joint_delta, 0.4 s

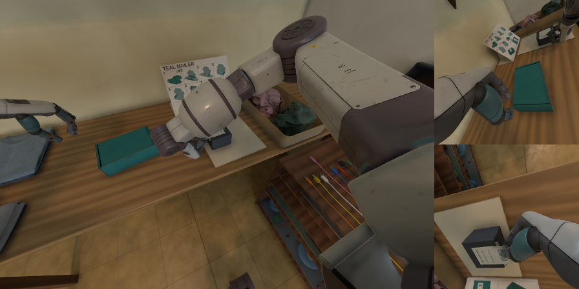R joints 125 28 -121 115 56 -92 -39, 677 -173 85, 66 -71 -24, -17 17 -97, 0, tips 22 48 154, 25 66 155, 9 54 93. L joints 104 59 -69 90 99 -63 -31, 802 324 209, 3 1 -100, -57 82 -1, 25, tips 21 -35 153, 30 -81 155, 6 -80 154. Torso joints 403. Base. Camera 218 -33 590, 59 -27 -76, -42 -91 0

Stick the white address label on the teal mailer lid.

R509500498503507501499500t501515494i502484494m500499493 L500501500501500500500499t500500500i500500500m500500500 B500500500
